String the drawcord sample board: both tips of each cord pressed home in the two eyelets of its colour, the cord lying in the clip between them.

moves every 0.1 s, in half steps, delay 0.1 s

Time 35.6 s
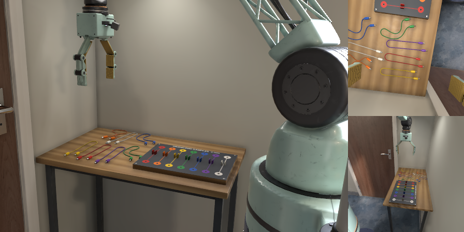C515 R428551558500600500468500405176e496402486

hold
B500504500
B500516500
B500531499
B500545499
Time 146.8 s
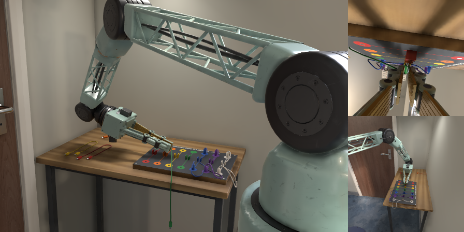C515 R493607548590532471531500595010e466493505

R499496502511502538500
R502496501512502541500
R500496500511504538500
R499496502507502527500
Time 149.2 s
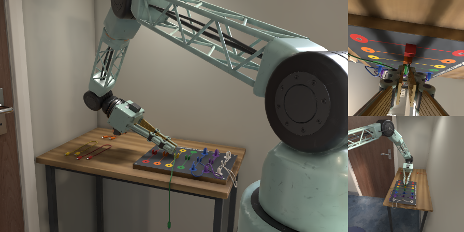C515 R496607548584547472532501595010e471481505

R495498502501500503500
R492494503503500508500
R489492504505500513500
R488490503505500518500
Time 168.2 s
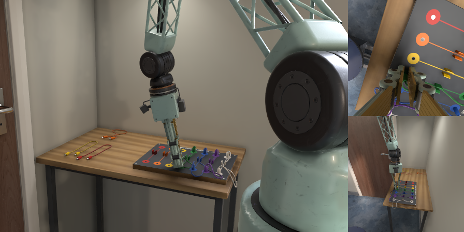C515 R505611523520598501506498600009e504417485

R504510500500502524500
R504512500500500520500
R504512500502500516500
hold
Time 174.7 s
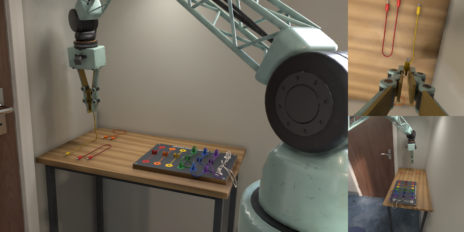C515 R416580586504599512405500532009e475444490

R459400426
R465400412
R469400405
R471400404
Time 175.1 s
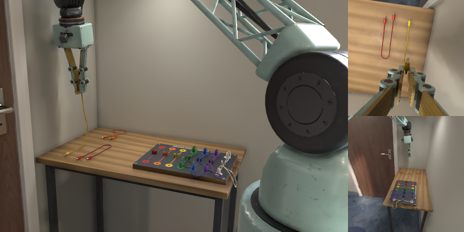C515 R407560577504599515405499532009e473430477

R471402404
R471402408
R476394417
R481390430
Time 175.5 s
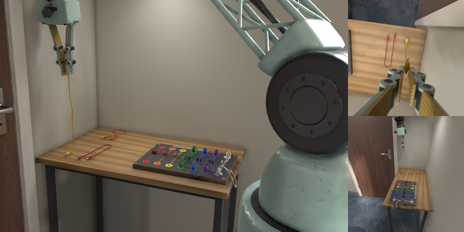C515 R401537555504599516405499532009e475414461

R494390445496504498500
R505402454496506498500
R520434456498508499500
R532466453499510497500
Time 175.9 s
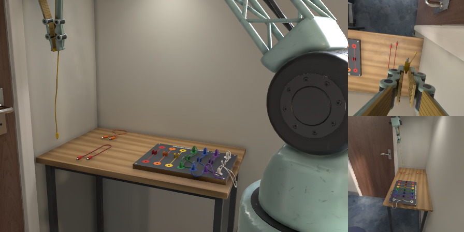C515 R399515543504599516406499534009e479404450

R545488448502512496500
R557496442502514496500
R573498436502518496500
R581498433502520496500
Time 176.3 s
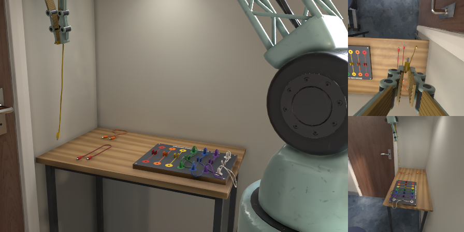C515 R408510532506598517409499541009e486394441

R593498430502524495500
R605498429501526492500
R615500431501528492500
R621506436501528492500
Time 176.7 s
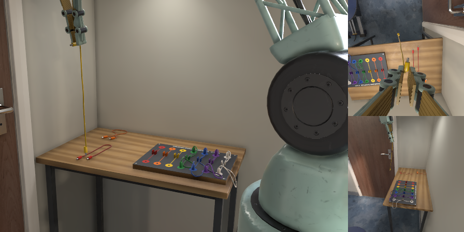C515 R426510518510597520417498555009e499382428

R626528445501530492500
R624554453502530490500
R617584460500528489500
R609602463500524489500
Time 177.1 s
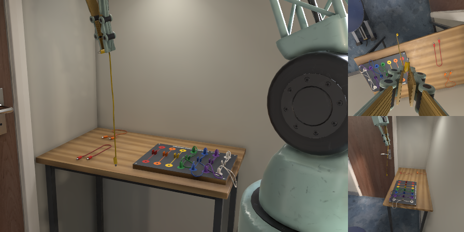C515 R452516506517596521429497571009e512374419

R601612466501522492500
R590612470501520492500
R578606483503520493500
R570602501505518489500
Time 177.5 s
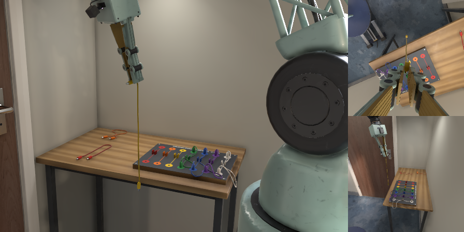C515 R473537499525595519441499581009e512375422

R566590528507518484500
R563580555513520477500
R555574577514520473500
R547572589516516470500
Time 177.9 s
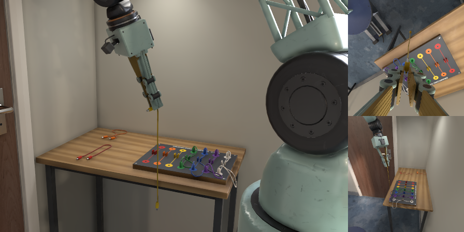C515 R487556503536591519453501588009e503384436

R537570593516514470500
R532570594518512471500
R530568595516510470500
R531568593515510472500
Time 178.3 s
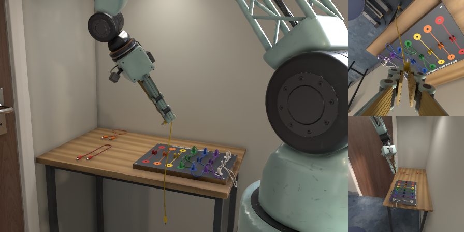C515 R496571521556581519465502594009e489402458

R529568592515510472500
R530568590513508471500
R527568591512508473500
R528566589512506474500
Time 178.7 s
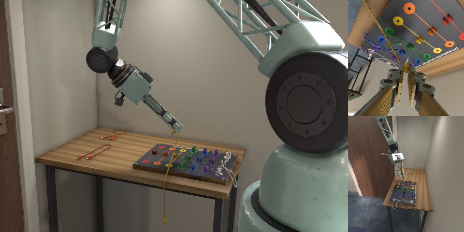C515 R502585540572567517474502597009e478426477

R528564589511504476500
R526556580508500477500
R521548566507498484500
R515534550507494490500
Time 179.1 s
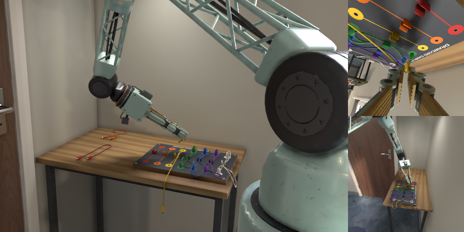C515 R507596555582556515481502598009e474451494

R509520533505494494500
R503510517
hold
R499500502
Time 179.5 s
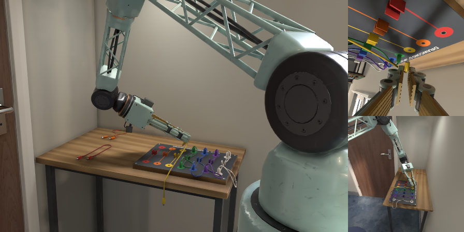C515 R510603564586549517480500598009e473461498

hold
hold
hold
hold
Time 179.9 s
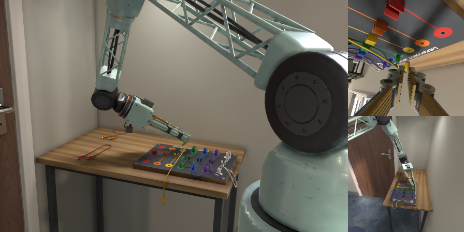C515 R510603564585549518479500598009e473461498

hold
hold
hold
hold
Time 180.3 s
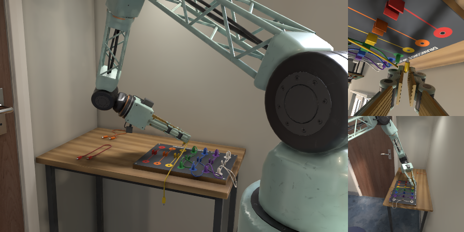C515 R510603564585549518479500598009e473461498

R501514498500500496500
R501526498501500492500
R501528498
R499518497502500496500
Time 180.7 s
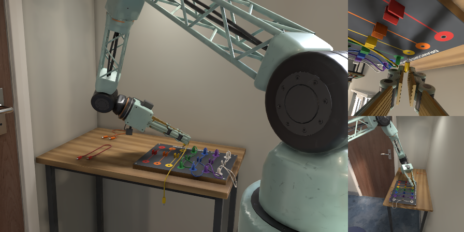C515 R510605564586547518480500598009e472464499

R498510499
R496508500
hold
R496506498500500500508
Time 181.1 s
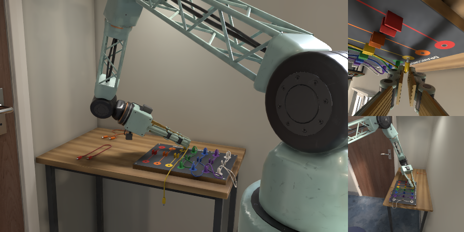C515 R510607564587545518480500598009e471467500

hold
R496504498
R494504499
R492502499
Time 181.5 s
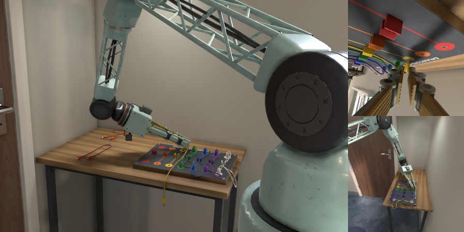C515 R510608564588545518480500598010e470468500

R490502498
R490504498
R490504498
R490504498
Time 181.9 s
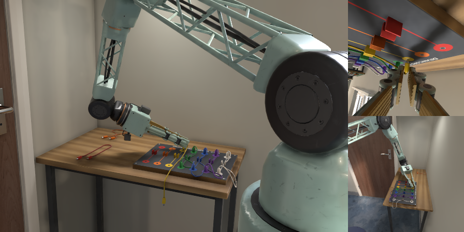C515 R508608564588545518480500598010e469468499

R490502498
R492502499
hold
hold
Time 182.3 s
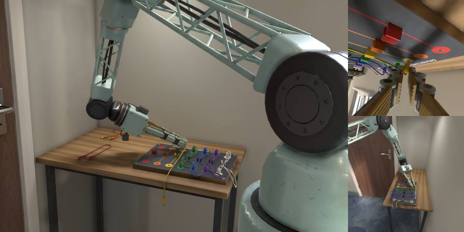C515 R507608563587545518480500598010e468469499

R500502500499500502490
hold
hold
hold
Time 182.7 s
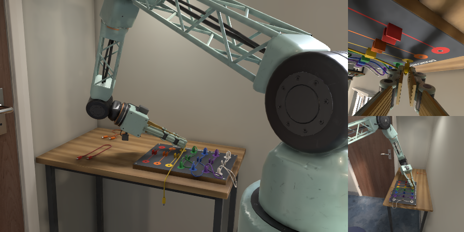C515 R506608563587545518480500598009e469468499

hold
hold
hold
hold
hold
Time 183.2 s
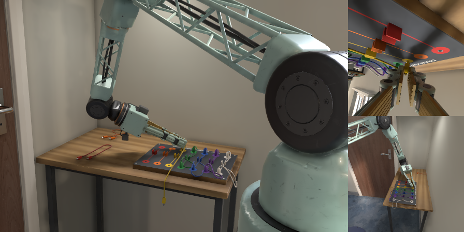C515 R506608563587545518480500598009e469468499

hold
hold
hold
hold
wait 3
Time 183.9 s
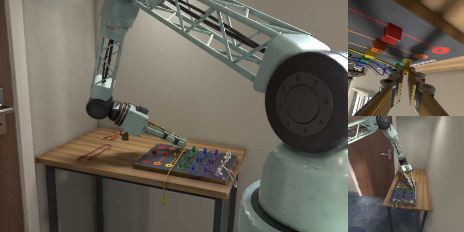C515 R506608563587545518480500598009e469468499

hold
hold
R502508501500500504500
R504512500499500506500
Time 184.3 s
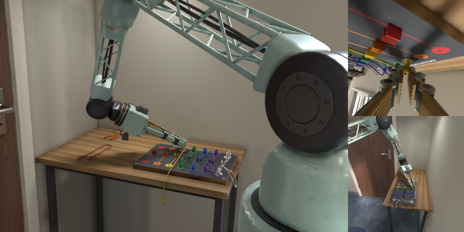C515 R506608563587545518480500598009e469468499

R504516500499500506500
R504522502498500504500
R504522502
hold
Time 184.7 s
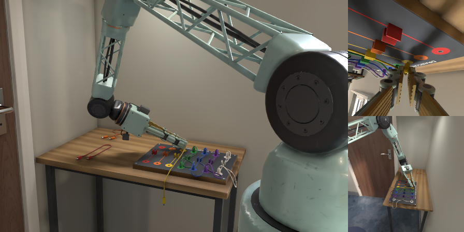C515 R507609563586547518480499598009e469467499

hold
hold
hold
hold
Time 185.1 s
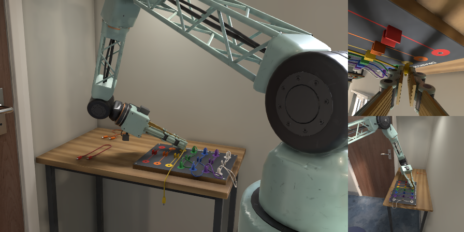C515 R507609563586547518480500598009e469468499

hold
hold
hold
hold
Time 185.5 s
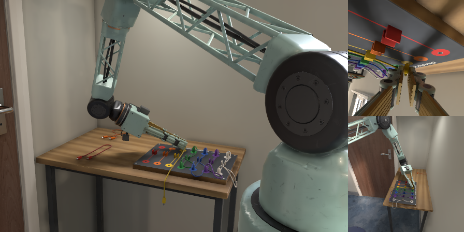C515 R507609563586547518480500598009e469468499

R506514501497500512500
R510514502495500520500
R510514502495500520500
hold
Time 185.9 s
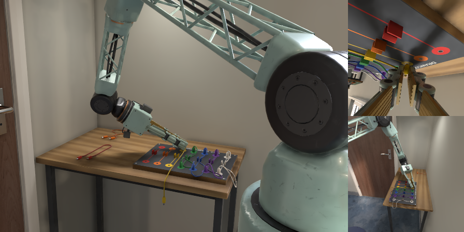C515 R507609564582554518479500598009e472464499

hold
hold
hold
hold
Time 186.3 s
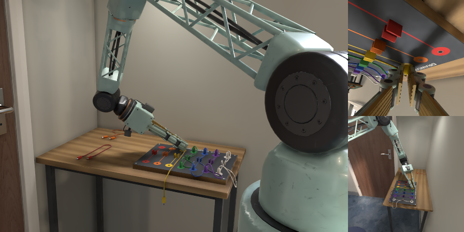C515 R508610564581556517480500598009e473462499

R502508501
R502512501
hold
hold
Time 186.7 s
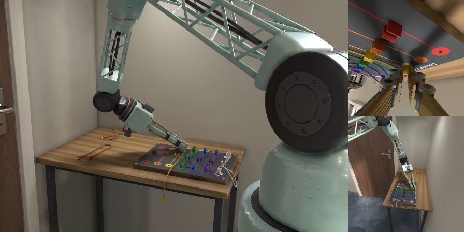C515 R507610564582555517480500598009e473462499

hold
R500500500500500500500
hold
hold
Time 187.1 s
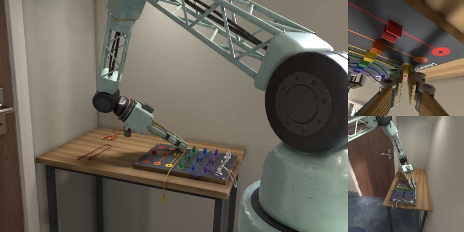C515 R507610564582555517480500598009e473462499

hold
R500502500500500500510
hold
hold
hold
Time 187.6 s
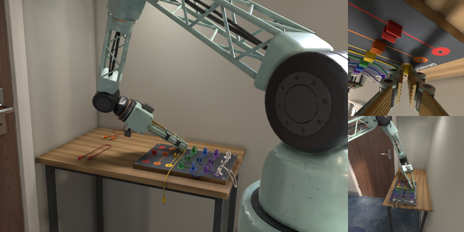C515 R507610564582555517480500598014e473462499

R498498499
R496498500
R489490495501498503500
R481476489499496506500
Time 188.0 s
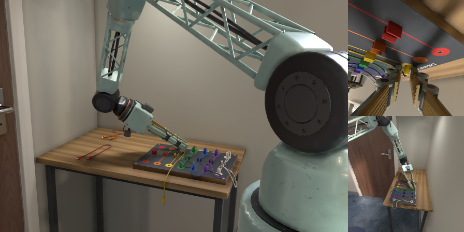C515 R507610564582555517480500598020e473462499

R474460480497492512500
R474452471493486521500
R480452458490480531540
R485456445486474535540
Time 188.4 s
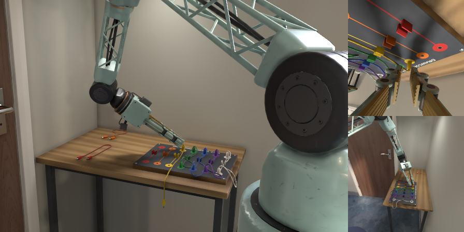C515 R503605561578560520475500597020e474450493

R489468438478470538540
R489476432474466539538
R487484422467462538500
R484492414461460537500
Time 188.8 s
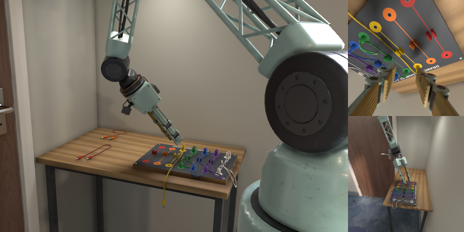C515 R499597548553580527452502588054e485424480

R483498420462462531500
R486502430465466524500
R484506433468468518500
R482512428467466516500
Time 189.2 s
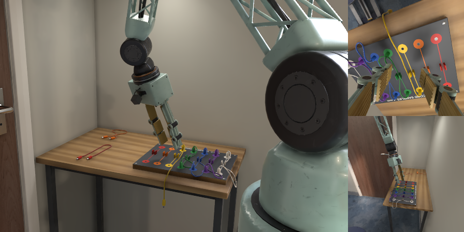C515 R496596531530593520428508569064e497409473

R479518420466462513500
R475530414470462508500
R476540412475466506500
R478546418480476504500
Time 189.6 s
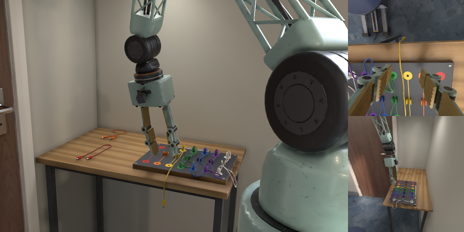C515 R491599515519598508412514546064e499407471

R483544431486486502500
R488538449491492500500
R492526468
R497516483
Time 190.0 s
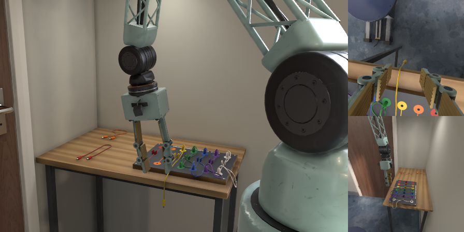C515 R488606502518598502407516533064e492411471

R499508493
hold
hold
hold
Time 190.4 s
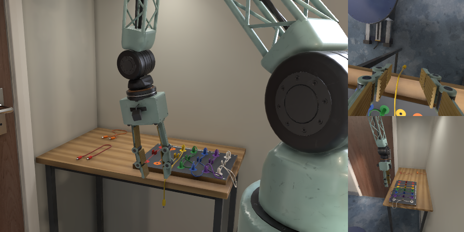C515 R487609499518598501407517532064e490412472

R502514495503500499466
R506528492507500499500
R507540490510500498500
R507538490510500498500
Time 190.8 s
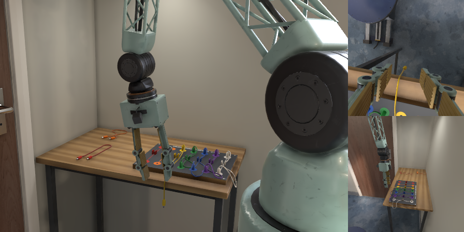C515 R488612498518598502407516533064e489414473

R507540490508500497500
R506540492508500497500
R511552496508500497500
R512566503
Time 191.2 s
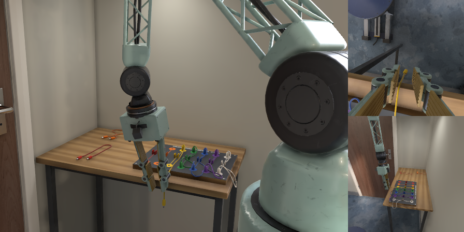C515 R489621496520598508407516534030e483421476

R515566511
R513552515502500501492
R509530513
R505514513
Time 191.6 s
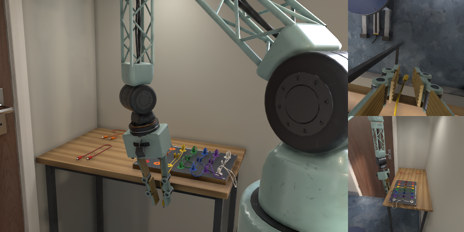C515 R492633497521597510407517534030e479433484

hold
hold
R500500500500500500478
R500500500
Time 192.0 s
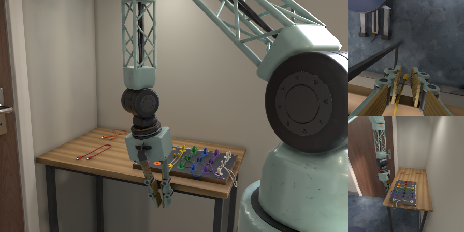C515 R493635499521597510407516534022e479435486

hold
hold
hold
hold
R497494492
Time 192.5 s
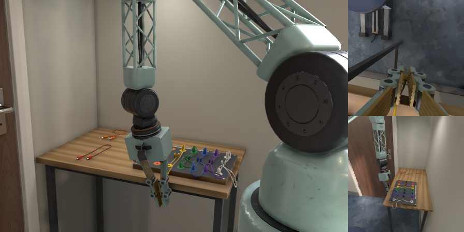C515 R493635499521597510407516534009e479435486

R493484481
R484466467497500501500
R478450457495500502500
R477446459491500500500
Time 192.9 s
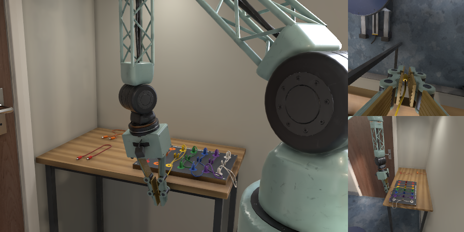C515 R491632496520597510407516534009e478431482

R481450469491500500500
R483456475489500500500
R483452475490500502500
R481448478490500502500
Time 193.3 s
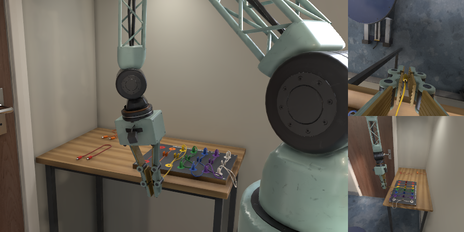C515 R487621489520598506407517533009e479421473

R482442481490500502500
R481434485490500502500
R484426491490500502500
R490422498489500504500
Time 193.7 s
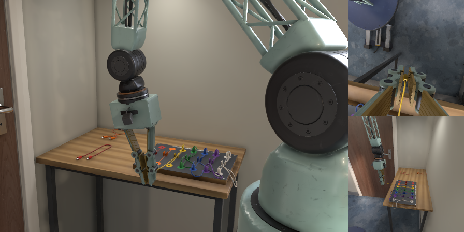C515 R482607485518598501407517532009e484410464

R495444502489500504500
R497478501490500502500
R496524498
R497554497
